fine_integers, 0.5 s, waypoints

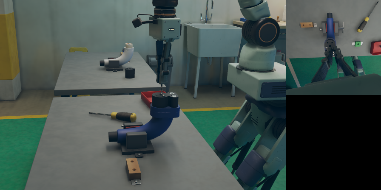R 453 217 223, 0 0 -100, 24 -97 0, 8. Base. Camera 662 1175 476, -15 -94 -30, -99 15 2
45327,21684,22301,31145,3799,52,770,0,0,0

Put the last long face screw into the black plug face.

45315,21696,21538,31181,3626,-53,0,52,-1,0
